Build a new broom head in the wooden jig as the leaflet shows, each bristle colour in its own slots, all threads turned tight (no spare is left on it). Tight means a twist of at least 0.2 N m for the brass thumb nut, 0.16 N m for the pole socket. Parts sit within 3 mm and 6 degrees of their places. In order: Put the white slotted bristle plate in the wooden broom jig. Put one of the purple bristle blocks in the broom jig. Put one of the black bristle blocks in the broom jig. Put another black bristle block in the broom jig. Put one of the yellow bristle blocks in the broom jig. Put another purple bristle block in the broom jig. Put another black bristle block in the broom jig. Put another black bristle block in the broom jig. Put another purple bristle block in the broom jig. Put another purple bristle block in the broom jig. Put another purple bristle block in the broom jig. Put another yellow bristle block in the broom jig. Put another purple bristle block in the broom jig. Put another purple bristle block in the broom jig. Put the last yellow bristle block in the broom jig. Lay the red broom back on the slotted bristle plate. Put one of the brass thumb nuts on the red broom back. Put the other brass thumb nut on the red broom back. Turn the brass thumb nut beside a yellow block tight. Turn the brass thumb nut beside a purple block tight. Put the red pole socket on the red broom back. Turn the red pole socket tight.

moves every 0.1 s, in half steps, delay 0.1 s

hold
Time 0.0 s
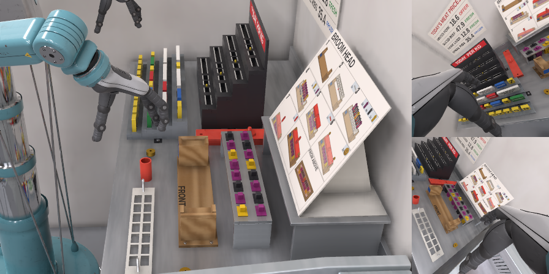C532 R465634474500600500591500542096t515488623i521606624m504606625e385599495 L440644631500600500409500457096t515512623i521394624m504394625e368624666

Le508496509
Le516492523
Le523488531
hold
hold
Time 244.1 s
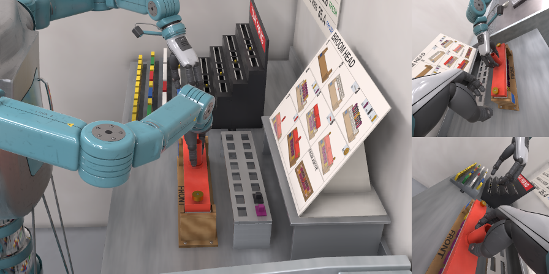C532 R495693542500600499500501600034t515522624i524571625m507572626e458639462 L487672592500600500434500575040t515481624i524426625m506426625e423631663

R498500501501402502500t500504500i499497500m500495499
R497500502502440499500t500505500i499495500m500494500
R498500501t500505500
R501500497499502498500t500500499i500495500m500495500
R500500500498516501500t500499500i500495500m500494500
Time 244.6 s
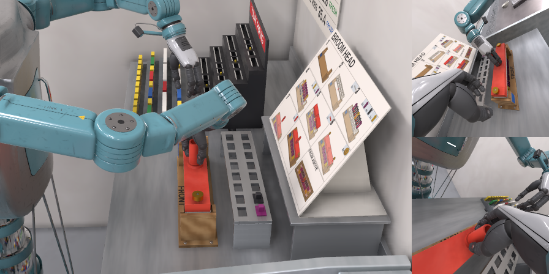C532 R495693542500600500450500586026t515525625i523567625m507566626e460641474 L487672592500600500434500575040t515481624i524426625m506426625e423631663

R501502502497552499500t500499500i500495500m500499500
R502502499499586498500i500495500e486492415
R501500497502596499500t501506499i500499500m499497499
R501500497502592499500t501512497i499496498m499493497
R502502499502586499500t502518495i499493497m499490496
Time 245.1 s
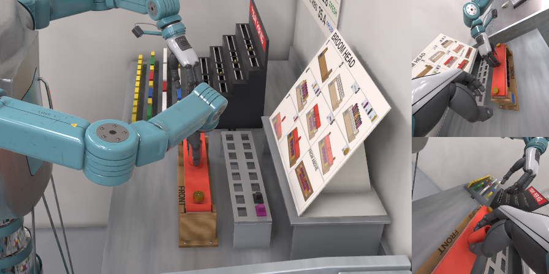C532 R495693543500600499507501600024t515524624i524563626m507565626e457638458 L487672592500600500434500575040t515481624i524426625m506426625e423631663

R502500499500584500500m500490496e495486475
R499500498500582500500t501516496i499492498m500489496
R499500498500588500500
R499500498502596499500
R500500500502604499500
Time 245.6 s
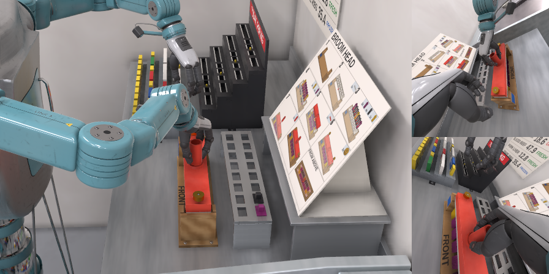C532 R495693543499600499569501572022t515526624i524562625m507565626e457636456 L488672592500600500434500575040t515481624i524426625m506426625e423631663

R500500500500608500500e514516571
R499500498498610501500
R499500498497612499500t501515496
R497500499497586499500t500507498i499497499m499495498
R496500500497544499500t500501500i500501500m500501500
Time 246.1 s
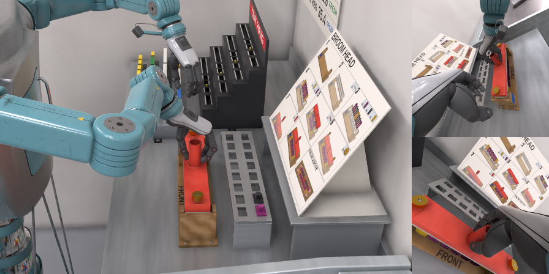C532 R495693543500600500597500475022t515526624i524562625m507565626e460642477 L488672592500600500434500575040t515481624i524426625m506426625e423631663

R496500500498486501500t500499500m500501500e503490489
R497500499498430501500t501498500i500501500m500501500
R500500500501396502500t500497500i500502500m500501500
R499500498501388502500t500496500i500503500m500503500e487480408
R499500498500388500500t500496500i500507500m500505499
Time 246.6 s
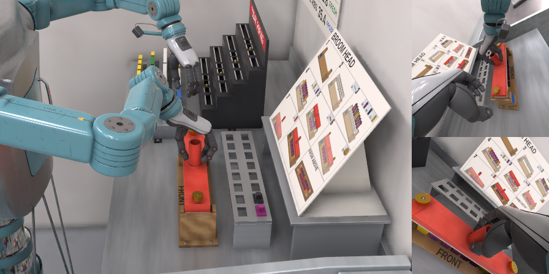C532 R495693543500600500598500518027t515523624i524565625m507567626e459639463 L487672592500600500434500575040t515481624i524426625m506426625e423631663

R498500501498388501500
R500500500501396502500t500500501e494470466
R503498498503410501500t500502500
R504498500503418501500t500502500
R503500501501418502500
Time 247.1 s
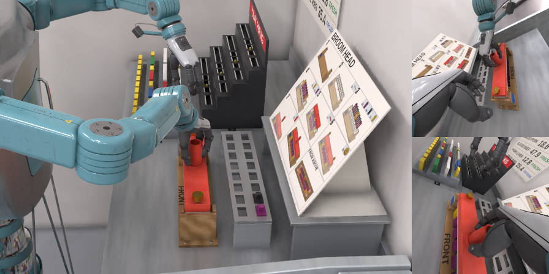C532 R495693542500600499545501589035t515522624i524571626m507572625e457634455 L487672592500600500434500575040t515481624i524426625m506426625e423631663

R501498502500416500500
R501498502500414500500e506546552
R500500500500404500500
R497502499501400502500
R498500501502432499500
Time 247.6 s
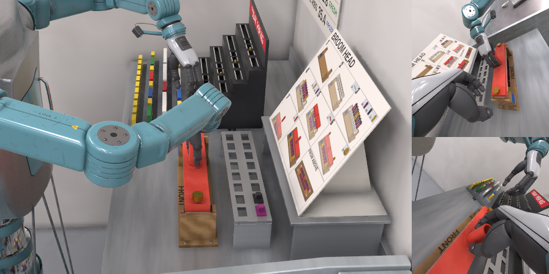C532 R495693542500600500467500594034t515522624i524571626m507572625e459642471 L487672592500600500434500575040t515481624i524426625m506426625e423631663

R499500503
hold
R502500499498500501500
R500500500
hold
